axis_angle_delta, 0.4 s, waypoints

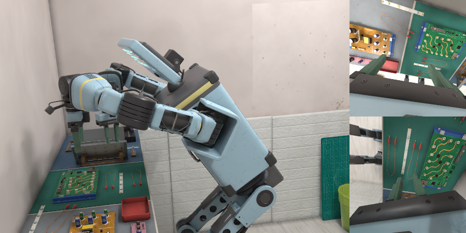R 419 -4 958, 0 0 -100, 92 40 0, 28. L 526 213 1022, 0 0 -100, 0 -100 0, 110. Base. Camera 356 1505 1411, -13 -96 -24, -99 15 -6

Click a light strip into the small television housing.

right position: -0.5 5.0 -11.7; rotation: 0.01 0.01 -1.00 23.4
left position: 0.0 0.0 0.0
base: 0.0 0.0 0.0
